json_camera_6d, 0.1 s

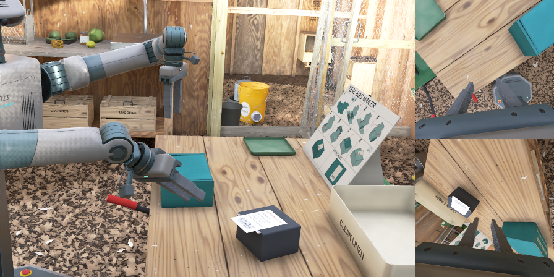R -36 138 1208, 62 50 61, -72 7 69, 36. L -124 -93 1736, -5 94 33, -36 29 -89, 64. Base. Camera 1510, 5 -94 -33
{"right": {"position": [-0.036, 0.138, 1.208], "rotation": [-0.299, 0.866, -0.401, -0.722, 0.069, 0.688], "gripper": 0.036}, "left": {"position": [-0.124, -0.093, 1.736], "rotation": [0.932, 0.161, -0.324, -0.358, 0.290, -0.887], "gripper": 0.064}, "base": [0.000, 0.000, 0.000]}

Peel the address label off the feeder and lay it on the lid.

{"right": {"position": [-0.023, 0.147, 1.196], "rotation": [-0.129, 0.847, -0.515, -0.741, 0.263, 0.618], "gripper": 0.036}, "left": {"position": [-0.124, -0.093, 1.736], "rotation": [0.932, 0.161, -0.324, -0.358, 0.290, -0.887], "gripper": 0.064}, "base": [0.000, 0.000, 0.000]}
